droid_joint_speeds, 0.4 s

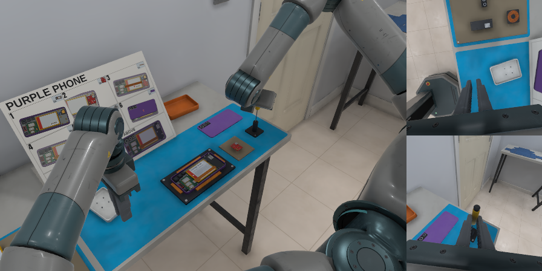R joints 126 6 -122 115 -80 102 -17, 534 -158 981, 28 -71 -64, -93 -37 0, 14. L joints 100 64 -86 116 -81 100 -39, 512 373 939, 0 0 -100, 100 -2 0, 13. Torso joints 584. Base. Camera 83 537 1545, 53 -53 -66, -70 -71 0

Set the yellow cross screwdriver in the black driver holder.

[-0.01, -0.01, -0.01, 0.00, -0.01, 0.00, 0.01, 1.00, 0.00, 0.00, 0.00, 0.00, 0.00, 0.00, 0.00, 0.90, 0.000, 0.000, 0.000, 0.000]
